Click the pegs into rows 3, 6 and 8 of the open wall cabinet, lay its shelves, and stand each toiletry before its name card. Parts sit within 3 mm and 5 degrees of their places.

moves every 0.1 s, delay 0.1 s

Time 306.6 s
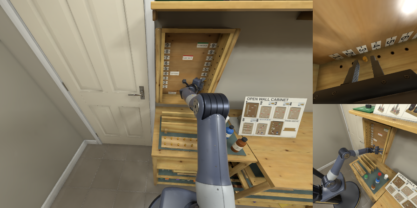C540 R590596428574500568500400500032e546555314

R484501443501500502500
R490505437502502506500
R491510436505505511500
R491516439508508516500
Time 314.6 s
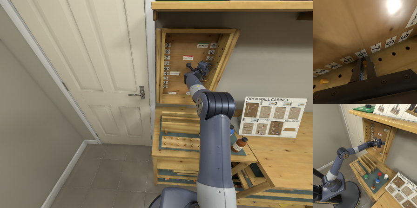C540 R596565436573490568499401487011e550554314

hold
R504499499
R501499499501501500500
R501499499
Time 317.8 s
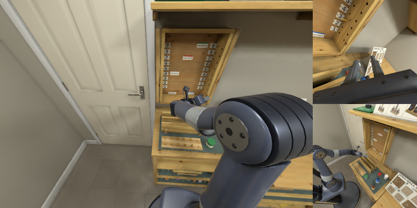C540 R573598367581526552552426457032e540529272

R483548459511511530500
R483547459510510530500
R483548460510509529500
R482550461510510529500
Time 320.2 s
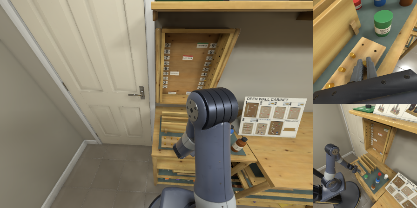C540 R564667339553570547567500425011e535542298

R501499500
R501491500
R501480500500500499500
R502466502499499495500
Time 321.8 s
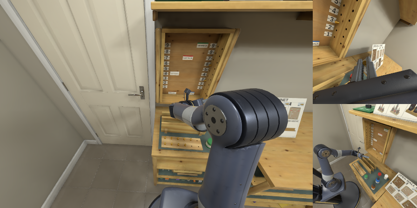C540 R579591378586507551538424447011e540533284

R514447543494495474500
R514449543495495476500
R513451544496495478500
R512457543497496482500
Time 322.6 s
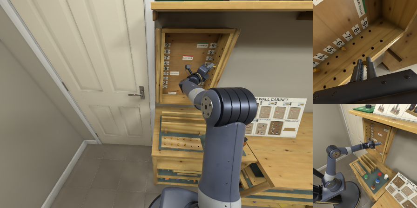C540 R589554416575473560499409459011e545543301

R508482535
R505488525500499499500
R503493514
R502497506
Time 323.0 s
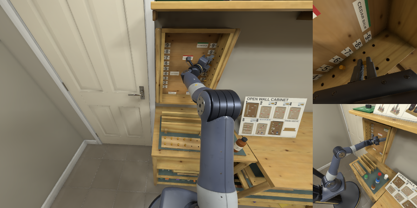C540 R591549427574471560498409460011e547549309

hold
hold
hold
hold
hold
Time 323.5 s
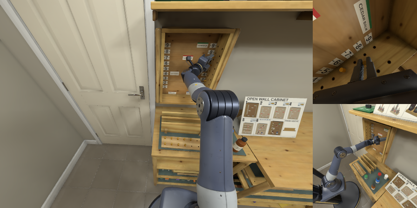C540 R591549428574471561498409460011e547550309

hold
R501499498
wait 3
R501495505500499500500
R502492512500498499500
R503491515
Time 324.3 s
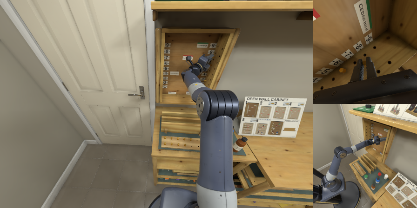C540 R592548430574471561498409460011e547552311

R503492515
R504493509
R506496504
R509497499
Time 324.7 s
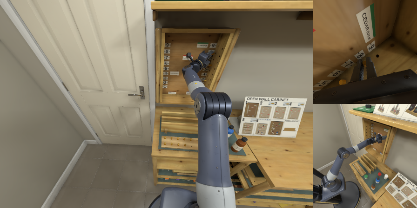C540 R593545436573471562498409460011e548556315

R513499498
R514499497
R514499497
R512499497
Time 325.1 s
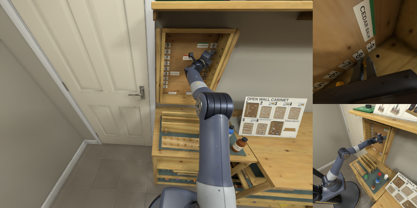C540 R596545436572471563498409460011e550556315

hold
R504499498
R501499498
R500499498
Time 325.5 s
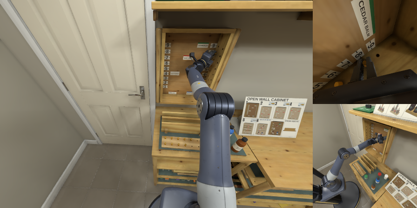C540 R597545436572471563498409460011e550556315

hold
hold
R502499497500501500521
hold
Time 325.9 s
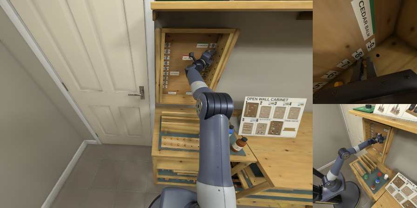C540 R597545436573471562498409460013e550556315

R501499498
hold
hold
hold
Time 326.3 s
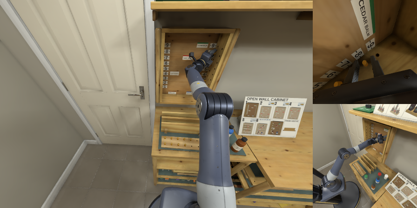C540 R597545436573471562497409460032e550556315

R497500495
R491503490
R483505480
R478507467
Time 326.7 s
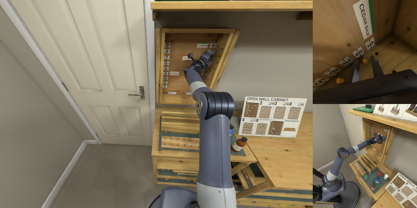C540 R592547432573471562497408460032e548552311

R479507453501500501500
R485507442501500502500
R490511437501501505500
R490519436502502509500
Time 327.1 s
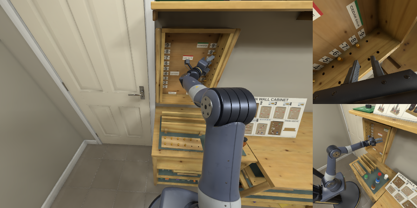C540 R585551409574472562500409459032e544538293

R489530440503503514500
R488538447504504519500
R488547453506505524500
R487554458506506528500
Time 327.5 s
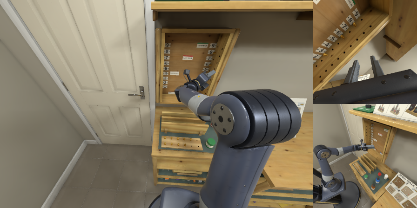C540 R579567385582489557522415452032e542531279

R486558463506507530500
R486559465507507531500
R485561465507506531500
R484560466507506531500
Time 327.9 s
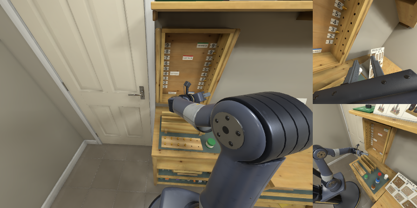C540 R572593369584522550551437441032e539529274

R483560466506506531500
R482561466506506531500
R482559467506506530500
R483560468506506530500
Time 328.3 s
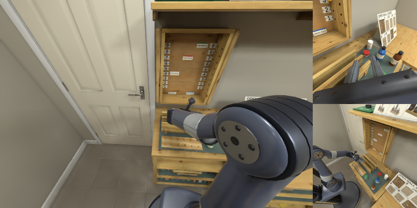C540 R564619355571552547566471431032e539528270

R485560473506505526500
R489560480504503520500
R494557487502502514500
R498551493502501509500
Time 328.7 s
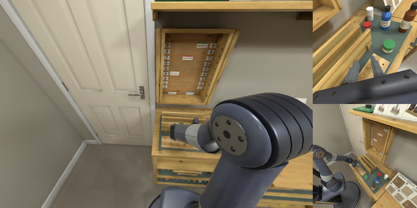C540 R559644346555569547567497426032e538531278

R500539497501501505500
R501525499
R501511500
hold
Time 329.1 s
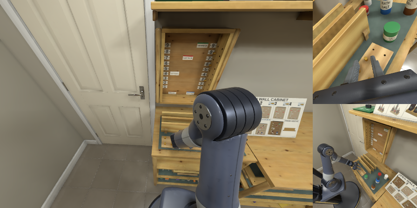C540 R559657345553571547567500425032e536536289

hold
hold
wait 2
R501500501
hold
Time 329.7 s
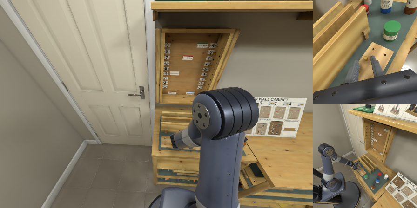C540 R559657345553571547567500425032e536536289

hold
hold
R503504501500500500488
R506510504
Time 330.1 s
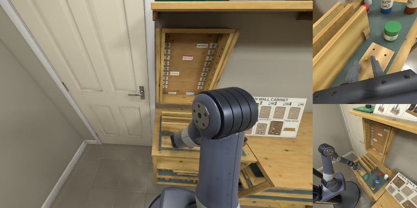C540 R560657346553571547567500425032e536537290

R509517507
R511521509
R509518508
R506512505
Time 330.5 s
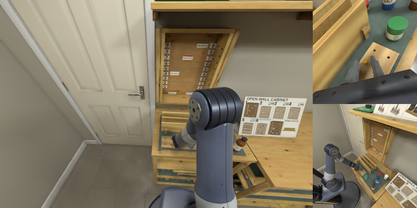C540 R564665349553571547566500425026e537542299

R504505502500499500474
hold
hold
R500498499
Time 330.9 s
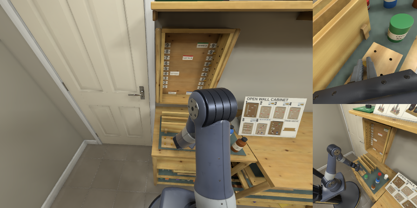C540 R564667350553571547567500426011e537543301

R500491499
R501481500
R502467501498499496500
R503457503495496490500
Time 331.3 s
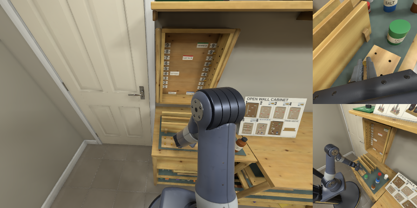C540 R565659350554570547568497426011e538538294

R505451509492493483500
R509449515490491477500
R512451520488490475500
R514453524488489473500
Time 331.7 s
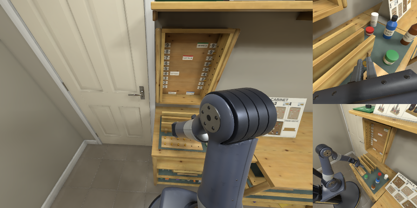C540 R568637357567558545571466439011e538533284

R516459526488489473500
R516461529487489472500
R517464530487489472500
R517466531488489473500
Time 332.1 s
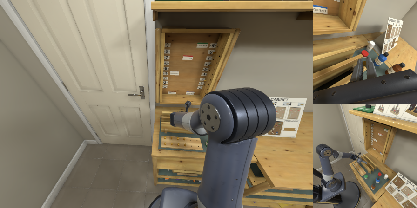C540 R575621369579537548558429460011e539534286

R517466531488488473500
R516467531488488473500
R515467532488489473500
R515468535488489474500
